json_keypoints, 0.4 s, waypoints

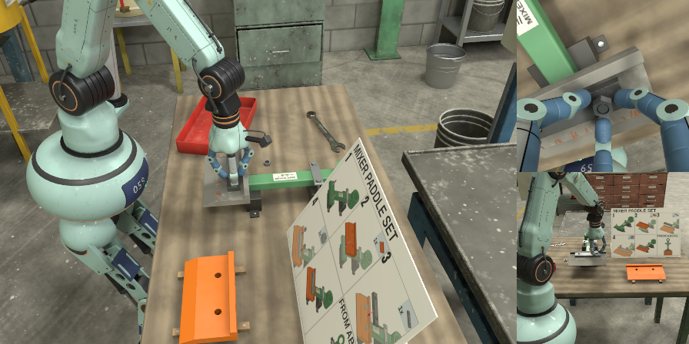R 392 -99 122, 1 1 -100, -60 -80 -1, 28, tips 0 -22 147, 19 11 147, -19 11 147. Base. Camera 683 -880 783, -22 75 -62, 97 24 -4
{"arm": {"points": [391.1, -99.8, 241.6, 406.8, -79.8, 121.9, 377.7, -118.4, 121.3], "thumb": [0.0, -22.2, 146.8], "index": [19.1, 11.0, 146.7], "middle": [-19.1, 11.5, 146.9]}, "base": [0.0, 0.0, 0.000]}

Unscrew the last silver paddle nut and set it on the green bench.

{"arm": {"points": [390.7, -99.4, 241.6, 411.7, -84.9, 121.9, 372.4, -112.9, 121.4], "thumb": [0.0, -22.0, 146.9], "index": [18.8, 10.8, 146.7], "middle": [-18.6, 11.5, 146.5]}}
